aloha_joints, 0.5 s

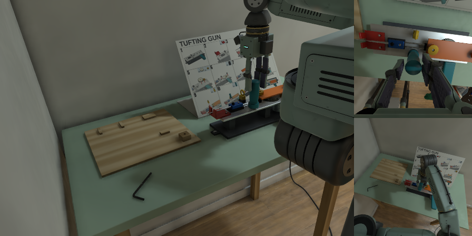R joints 95 104 -70 112 111 -102 -154, 565 -245 157, 0 0 -100, -6 -100 0, 39. Torso joints 593. Base. Camera 58 382 457, 75 -48 -46, -58 -81 -9
[1.656, 1.818, -1.215, 1.961, 1.942, -1.789, -2.692, 0.33, 0.593, 0.000, 0.000, 0.000]

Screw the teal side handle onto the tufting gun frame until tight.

[1.647, 1.791, -1.199, 1.961, 1.925, -1.814, -2.823, 0.00, 0.593, 0.000, 0.000, 0.000]
